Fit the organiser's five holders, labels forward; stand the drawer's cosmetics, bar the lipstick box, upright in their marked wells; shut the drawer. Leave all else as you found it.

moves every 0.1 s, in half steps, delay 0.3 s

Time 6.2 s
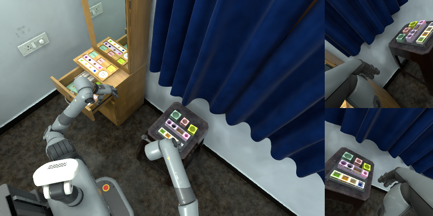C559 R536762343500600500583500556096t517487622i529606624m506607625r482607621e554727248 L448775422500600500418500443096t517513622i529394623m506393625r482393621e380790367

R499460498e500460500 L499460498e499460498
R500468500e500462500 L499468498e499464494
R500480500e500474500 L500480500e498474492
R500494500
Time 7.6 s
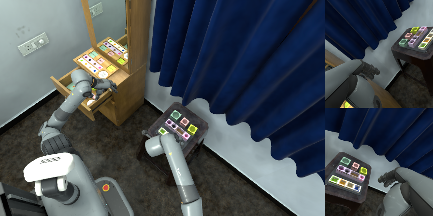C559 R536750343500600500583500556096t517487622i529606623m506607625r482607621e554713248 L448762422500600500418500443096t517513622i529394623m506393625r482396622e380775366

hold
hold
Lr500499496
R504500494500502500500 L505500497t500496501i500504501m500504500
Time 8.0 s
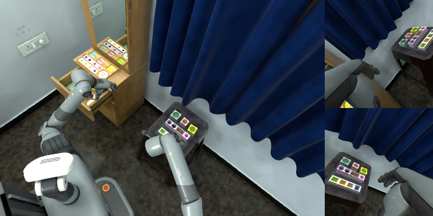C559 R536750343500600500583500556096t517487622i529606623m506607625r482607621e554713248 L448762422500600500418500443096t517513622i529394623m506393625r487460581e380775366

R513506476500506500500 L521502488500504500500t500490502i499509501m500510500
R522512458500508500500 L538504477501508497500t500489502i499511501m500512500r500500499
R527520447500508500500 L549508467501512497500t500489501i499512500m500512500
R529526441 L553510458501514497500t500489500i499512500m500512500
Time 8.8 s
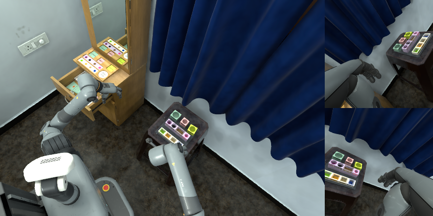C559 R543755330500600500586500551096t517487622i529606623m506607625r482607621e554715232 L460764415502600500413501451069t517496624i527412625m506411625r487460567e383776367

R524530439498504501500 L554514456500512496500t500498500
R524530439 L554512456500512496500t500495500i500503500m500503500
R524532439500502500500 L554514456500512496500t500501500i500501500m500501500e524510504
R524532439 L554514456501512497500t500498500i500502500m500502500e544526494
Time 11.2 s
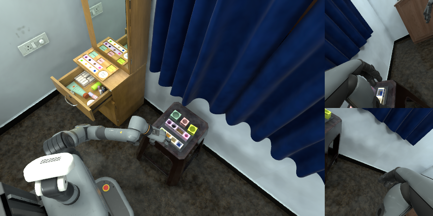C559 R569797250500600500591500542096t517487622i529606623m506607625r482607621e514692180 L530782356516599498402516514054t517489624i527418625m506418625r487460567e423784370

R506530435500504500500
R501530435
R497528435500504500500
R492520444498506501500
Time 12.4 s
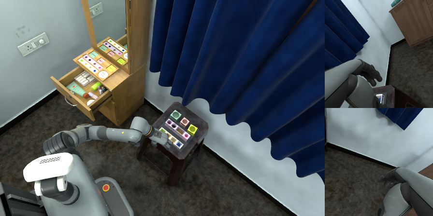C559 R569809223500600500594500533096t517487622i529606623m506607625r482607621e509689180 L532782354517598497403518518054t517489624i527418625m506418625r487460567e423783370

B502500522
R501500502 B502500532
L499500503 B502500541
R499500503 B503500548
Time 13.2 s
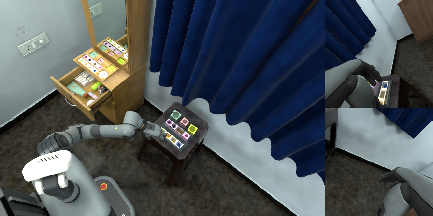C559 R576809245500600500588500547096t517487622i529606623m506607625r482607621e525689195 L519782369518598499402518503054t517489624i527418625m506418625r487460567e408783368

L498500501 B505500577
R501500502 B505500580
B506500582
B506500582
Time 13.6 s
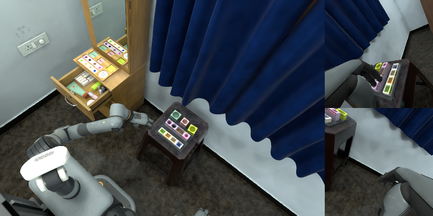C559 R580809276500600500577500564096t517487622i529606623m506607625r482607621e540689217 L499782386517598503403518483054t517489624i527418625m506418625r487460567e389783362

B505500582
B505500580
B505500577
B505500573
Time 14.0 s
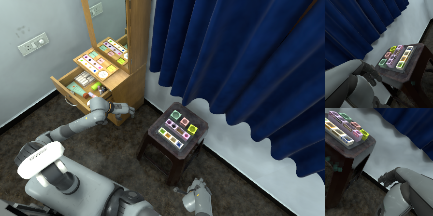C559 R576809314500600500559500581096t517487622i529606623m506607625r482607621e552690247 L471782401516598507410517460054t517489624i527418625m506418625r487460567e370783350

B505500569
B505500562
B504500555
B503500548
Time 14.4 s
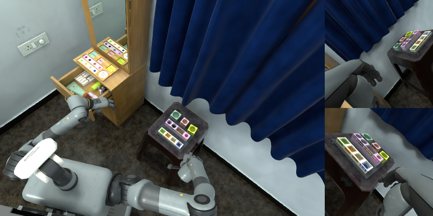C559 R566809343500600500542500591096t517487622i529606623m506607625r482607621e556690269 L445782407514598510420518443054t517489624i527418625m506418625r487460567e359783339

L502500499 B503500540
R501498497 B502500530
B501500521
R501500497 L502498499 B501500512
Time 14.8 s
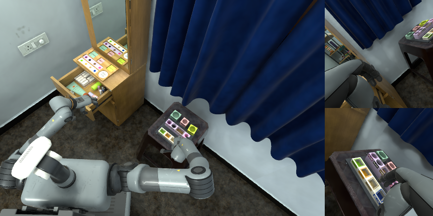C559 R552809368500600500524500597096t517487622i529606623m506607625r482607621e555690295 L421782408512598513432518429054t517489624i527418625m506418625r487460567e348783324

R503500496 B501500502
R502500499 B503500491
B506500480
B510500468
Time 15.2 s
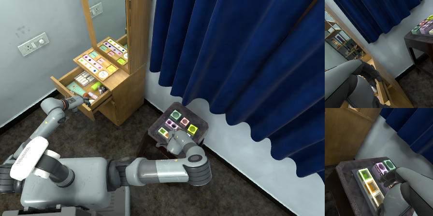C559 R547809374500600500518500598096t517487622i529606623m506607625r482607621e554689300 L414782407511598513436518425054t517489624i527418625m506418625r487460567e346783321

R502502499 L503502501 B514500458
B517499449
R502500499 L503500501 B520499442
B522499436
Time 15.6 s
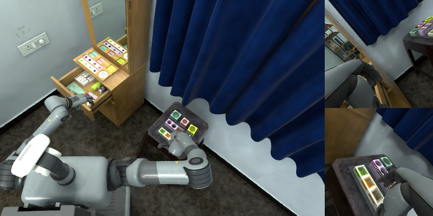C559 R551809371500600500523500597096t517487622i529606623m506607625r482607621e555689296 L420782411512598513433518428054t517489624i527418625m506418625r487460567e349783328

B523499431
B525498425
L502500499 B526498422
R502500499 B526498422
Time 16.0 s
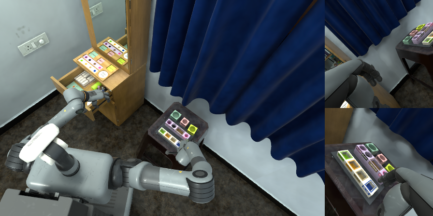C559 R566809358500600500540500592096t517487622i529606623m506607625r482607621e556689284 L444782420514598511421518441054t517489624i527418625m506418625r487460567e359783351

B526498424
B525498426
B524498429
B522498435
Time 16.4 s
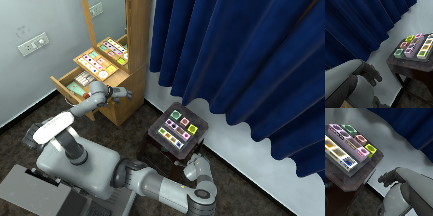C559 R581809336500600500560500580096t517487622i529606623m506607625r482607621e554689267 L477782426516598507410517461054t517489624i527418625m506418625r487460567e378783379

B520499442
R498500501 B517499450
B514499458
L498498501 B510499467
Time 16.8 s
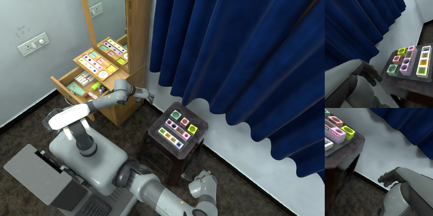C559 R590809314500600500576500565096t517487622i529606623m506607625r482607621e549689253 L508782424517598503403517482054t517489624i527418625m506418625r487460567e401783400

R501500502 B507499479
B503499490
R499498503 L496500502
hold
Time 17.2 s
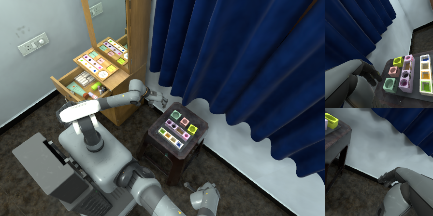C559 R593809299500600500584500554096t517487622i529606623m506607625r482607621e544689244 L527782420517598501402517495054t517489624i527418625m506418625r487460567e419783411

hold
hold
L508510489500494500500t500499500i500501500m500501500 B500500500
L515520477498486501500
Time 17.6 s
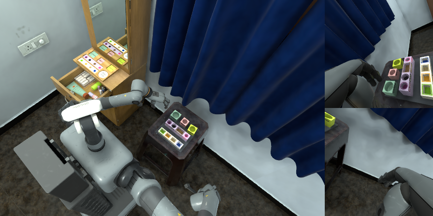C559 R593809299500600500585500553096t517487622i529606623m506607625r482607621e544689244 L528782419518598501402518496054t517489624i527418625m506418625r487460567e419783411

L521530465499480503500t500487499i500506500m500506499r500500499
L524538459499474503500t500498500i500502500m500502500r500501500
L528540453499470503500t500492499i500505499m500505499r500500499
L530538452499466503500t500503500i500501500m500500501r500500501
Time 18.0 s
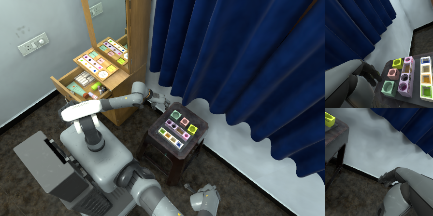C559 R593809299500600500585500553096t517487622i529606623m506607625r482607621e544689244 L530785416517599501402517489053t517488624i527419625m506419625r487460567e421786408

L529536455499466503500i500500501
L528536457497466504500i500499500
L528534457497466504500e539510465
L529534455499466503500e539498490
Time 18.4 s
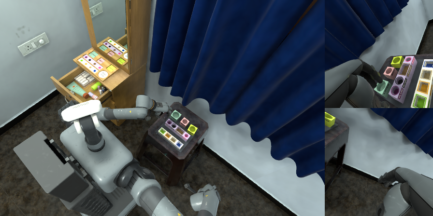C559 R593809299500600500585500553096t517487622i529606623m506607625r482607621e544689244 L536794406514599504407515467043t517482624i526423624m506423624r487460566e428790399

L528536453500468504500e541490507
L528540453497468504500e546486508
L527542451497468504500e550484507
L525540452499470503500e554484500
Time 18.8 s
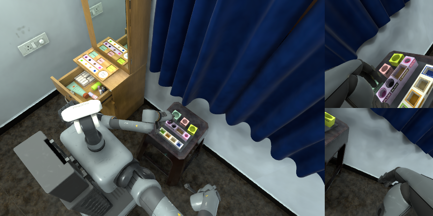C559 R593809299500600500585500553096t517487622i529606623m506607625r482607621e544689244 L542800398511599506416512446046t517484624i526423624m506422625r487460567e434791394

L523532460499476503500e545490487
L518524469498484501500e533496477
L511512481498492501500
hold
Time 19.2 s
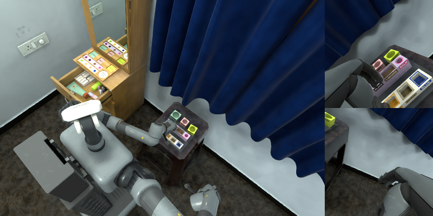C559 R593809299500600500585500553096t517487622i529606623m506607625r482607621e543689244 L547809387507599508431510428046t517484624i526422624m506422625r487460567e445788396

L501500502500500500500
hold
L498502501
L499512503
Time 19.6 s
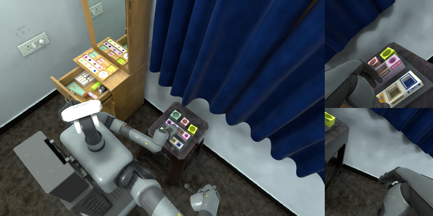C559 R593809299500600500585500553096t517487622i529606623m506607625r482607621e543689244 L550813383505600507437509423046t517484624i526422624m506422625r487460567e449787392

L497524504
L497528504
L499528503
L501524502
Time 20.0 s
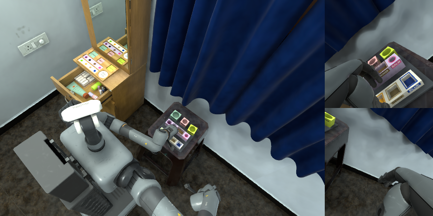C559 R593809299500600500585500553096t517487622i529606623m506607625r482607621e544689244 L550814383505600508437509423046t517484624i526422624m506422625r487460567e449788392

L501520502
Lm500500499
L501504502m500499499
hold
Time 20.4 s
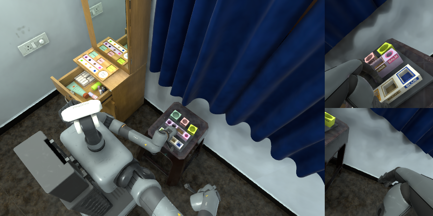C559 R593809299500600500585500553096t517487622i529606623m506607625r482607621e544689244 L550820384505600507437509423045t517484624i526422624m506422625r487460567e447788392

hold
hold
Lt500497500i500502501m500502501
Lt500495500i500504501m500504501
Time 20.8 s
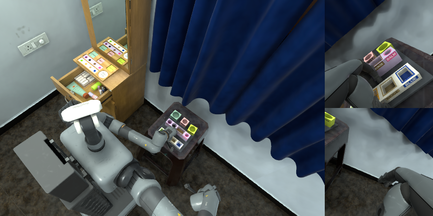C559 R593809299500600500585500553096t517487622i529606623m506607625r482607621e544689244 L550821384505600508437509423046t517484624i526422624m506422624r487460567e447789392

Lt500495500i500505500m500504500
Lt500495500i499506500m500505500
Lt500495500i499507500m500505500
Lt500501500i500501500m500502500
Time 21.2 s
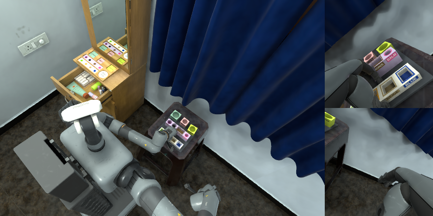C559 R593809299500600500585500553096t517487622i529606623m506607625r482607621e544689244 L550821384505600508437509423039t517481624i526426625m506426625r487460567e447789392

Lt500496499i500501499m500501499r500500499
Lt501491498i500503499m500502499r500500497
Lt501488498i500505499m500503499
Lm500504499r500500497
L497498499t501489498i499506498m500506498r500500497
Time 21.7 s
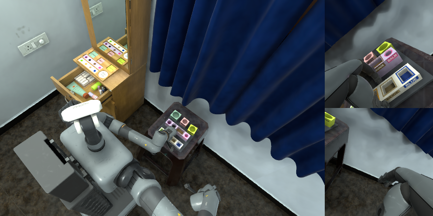C559 R593809299500600500585500553096t517487622i529606623m506607625r482607621e544689244 L550821384505600507437509423036t517480624i526428625m506428625r487460567e447789392

L486486503r500500497
L471474510i500506499r500500497
L455466527m500505499r500500497e465502524
L442462544499500503500e450502534
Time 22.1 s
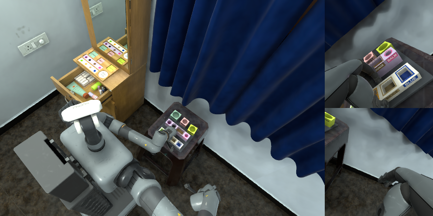C559 R593809299500600500585500553096t517487622i529606623m506607625r482607621e544689244 L549821384505600507437509423034t517479623i526428624m506428624r487460563e446789392

L432464560r500499497e437500535
L428470567499500503500e430498534
L428472571499500503500e427494533
L426476572r500499499e424490531
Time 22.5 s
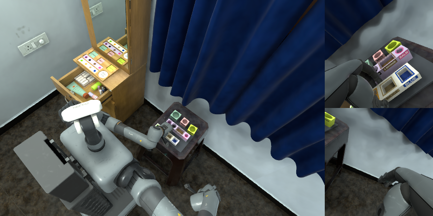C559 R593809299500600500585500553096t517487622i529606623m506607625r482607621e544689244 L539813391505600507437508423034t517479623i526428625m506428624r487460559e436789398

L426478572499498503500e422486527
L426480572e420482524
L426480572499500503500e418478520
L423482571e416474515
